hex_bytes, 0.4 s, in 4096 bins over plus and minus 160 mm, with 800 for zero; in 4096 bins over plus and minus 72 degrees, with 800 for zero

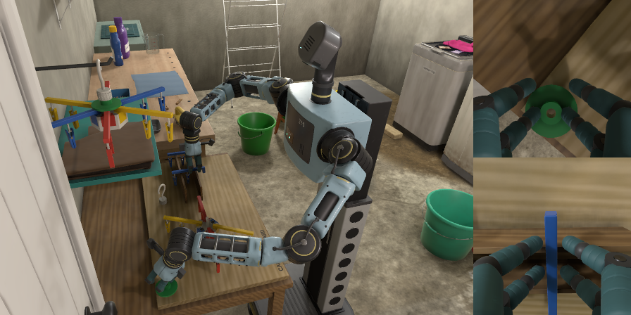R -168 866 1252, 0 100 0, 28 0 -96, 19, tips 19 -17 131, 19 18 131, -19 16 131, -19 -16 131. L -208 892 705, -34 91 23, 57 0 82, 33, tips 19 25 131, 19 -24 131, -19 -20 133, -19 18 133. Base. Camera 1750, 1 54 84, 100 -1 0

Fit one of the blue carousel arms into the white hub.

800800800800800800F018008408068007C58068007C9800800837800800800800800800800B49800800800800800800800800800800800800800800800
